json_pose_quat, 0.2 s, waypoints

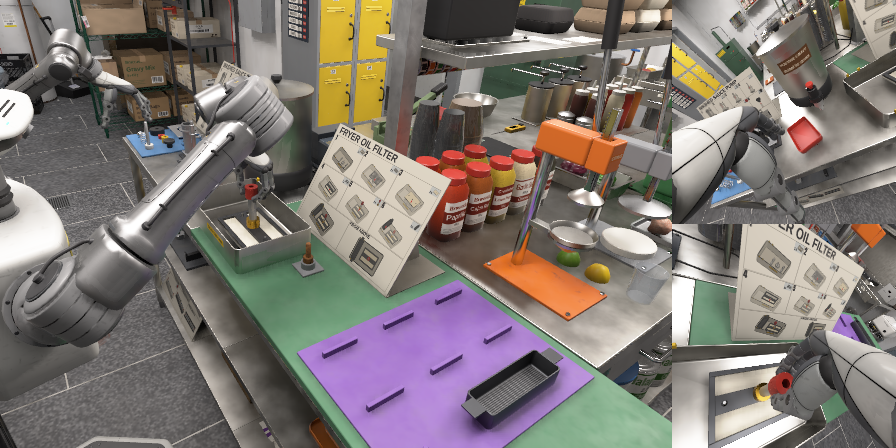R 575 42 145, -10 14 -98, 61 -77 -17, 24, tips 15 29 134, 25 71 135, 6 69 135, -11 65 132. L 463 491 232, 0 0 -100, -100 0 0, 104, tips 9 10 133, 25 -112 135, 7 -113 135, -11 -113 131. Base. Camera -10 -840 676, 61 60 -51, 72 -69 4
{"right": {"position": [0.575, 0.042, 0.145], "rotation": [0.083, -0.941, -0.327, 0.027], "gripper": 0.024, "thumb": [0.015, 0.029, 0.134], "index": [0.025, 0.071, 0.135], "middle": [0.006, 0.069, 0.135], "ring": [-0.011, 0.065, 0.132]}, "left": {"position": [0.463, 0.491, 0.232], "rotation": [0.001, 0.707, -0.707, 0.000], "gripper": 0.104, "thumb": [0.009, 0.010, 0.133], "index": [0.025, -0.112, 0.135], "middle": [0.007, -0.113, 0.135], "ring": [-0.011, -0.113, 0.131]}, "base": [0.000, 0.000, 0.000]}

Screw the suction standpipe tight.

{"right": {"position": [0.576, 0.041, 0.146], "rotation": [0.087, -0.994, -0.072, 0.005], "gripper": 0.009, "thumb": [0.016, 0.049, 0.128], "index": [0.024, 0.061, 0.132], "middle": [0.006, 0.064, 0.133]}, "left": {"position": [0.464, 0.491, 0.232]}, "base": [0.000, 0.001, 0.001]}
